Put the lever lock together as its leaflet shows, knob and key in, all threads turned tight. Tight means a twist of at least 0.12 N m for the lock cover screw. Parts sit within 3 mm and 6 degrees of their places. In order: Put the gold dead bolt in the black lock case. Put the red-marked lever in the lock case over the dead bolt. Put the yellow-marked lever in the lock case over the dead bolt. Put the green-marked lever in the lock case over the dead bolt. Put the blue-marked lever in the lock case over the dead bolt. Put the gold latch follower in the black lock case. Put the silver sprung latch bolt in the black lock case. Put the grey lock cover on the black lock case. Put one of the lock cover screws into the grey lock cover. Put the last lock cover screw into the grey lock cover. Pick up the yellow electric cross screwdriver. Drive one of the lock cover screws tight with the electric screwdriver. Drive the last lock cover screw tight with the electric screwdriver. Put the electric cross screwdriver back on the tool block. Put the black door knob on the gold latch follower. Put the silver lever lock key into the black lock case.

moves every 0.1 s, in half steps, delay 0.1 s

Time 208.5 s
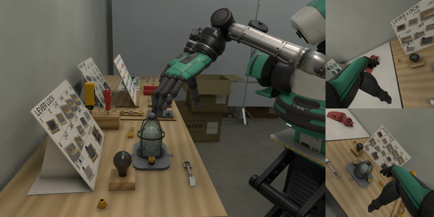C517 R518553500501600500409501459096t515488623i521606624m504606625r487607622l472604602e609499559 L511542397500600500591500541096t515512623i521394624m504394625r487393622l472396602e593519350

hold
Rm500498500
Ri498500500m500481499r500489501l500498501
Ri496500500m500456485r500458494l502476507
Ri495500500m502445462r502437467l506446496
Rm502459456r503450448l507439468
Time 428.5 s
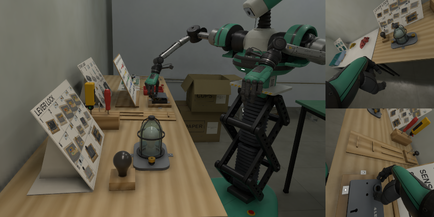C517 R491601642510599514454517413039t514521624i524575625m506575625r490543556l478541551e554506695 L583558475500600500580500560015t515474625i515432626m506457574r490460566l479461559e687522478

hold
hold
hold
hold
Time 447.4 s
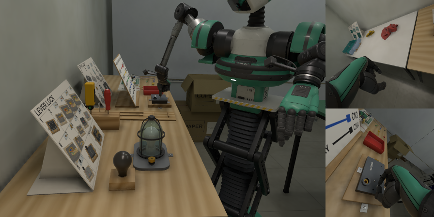C517 R501602642500600505517495598000t517535607i519554608m507544567r490542560l479540554e530478613 L577558391500600500562500579015t515474625i515432626m506457574r490460566l479461559e677522422

R496506495488500506500
R496508492483500513500
R496508492482500514500m500500499
R496506492487500511500t501504498r500500499
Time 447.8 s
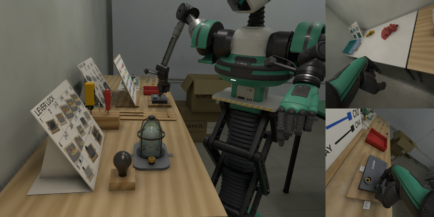C517 R500603640493600495517506598000t517535607i519554608m507544566r490542559l478540554e534478614 L577558392500600500562500579015t515474625i515432626m506457574r490460566l479461559e677522422

hold
R498500499497500500500l500501499
Ri500496498m500500499
Rr500501499
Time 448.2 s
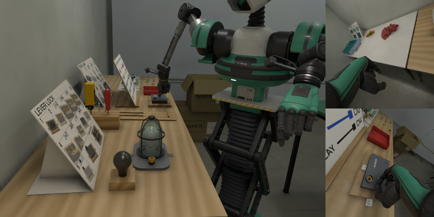C517 R500604640491599492517509598000t518535607i519554608m507544566r490542558l478541553e535478614 L577558392500600500562500579015t515474625i515432626m506457574r490460566l479461559e677522422

hold
R502500501
R503502502t500503498i500497498
Ri500498499m500500501r500499501l501499501
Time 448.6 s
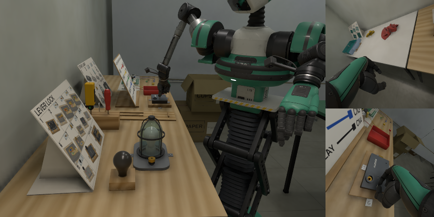C517 R500604640491599492517509598000t518535607i519554608m507544565r490543558l478541553e535478614 L577558392500600500562500579015t515474625i515432626m506457574r490460566l479461559e677522422

R499502502m500500502r500499502
R499500502l501499502
Rm500500502
hold
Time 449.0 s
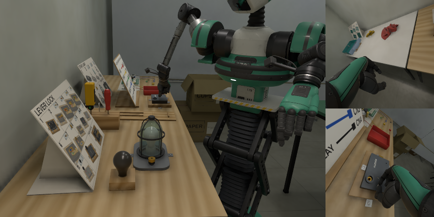C517 R500604640491599492517509598000t518535606i519554609m507544567r490541560l479540554e535478614 L577558392500600500562500579015t515474625i515432626m506457574r490460566l479461559e677522422

R500498500
R500496500
R501494498504500501500
R501496496514500500500
R501500496519500501500
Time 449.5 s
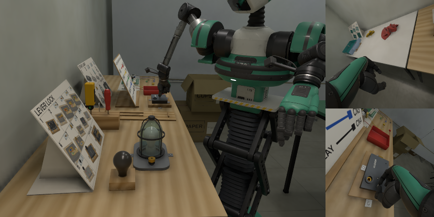C517 R500603640491599495517507598000t518535606i519554609m507544568r490541560l479540555e535478614 L577558392500600500562500579015t515474625i515432626m506457574r490460566l479461559e677522422

R500502497519500501500
R498500499514500500500
R498500499
hold
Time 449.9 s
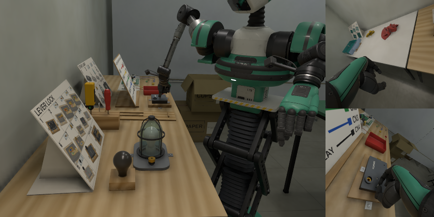C517 R500603640491599506516495599000t518535606i519554609m507544568r490541560l479540555e533480615 L577558392500600500562500579015t515474625i515432626m506457574r490460566l479461559e677522422

hold
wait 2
R500502500
R500504500t500502499i501497498r500500501
R500504500
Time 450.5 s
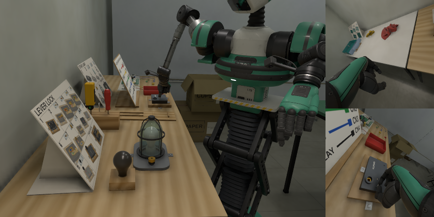C517 R500604640490599506517495599000t518535606i519554609m507544568r490541560l479540555e533480615 L577558392500600500562500579015t515474625i515432626m506457574r490460566l479461559e677522422

R500504500
R501506498
R501506498
R502506501
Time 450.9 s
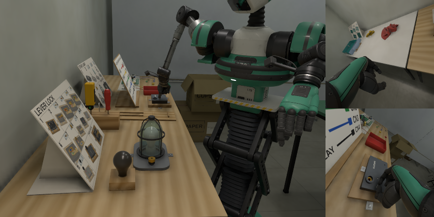C517 R500605640490599506517495599000t518535606i519554608m507544568r490541561l479540555e532482615 L577558392500600500562500579015t515474625i515432626m506457574r490460566l479461559e677522422

R502506501
R500500500
hold
hold
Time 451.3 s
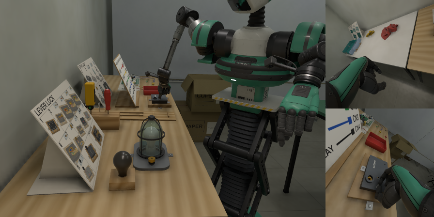C517 R500605640490599506517495598000t517535606i519554608m507544568r490541561l479540555e532482615 L577558391500600500562500579015t515474625i515432626m506457574r490460566l479461559e677522422

hold
hold
hold
R500496500
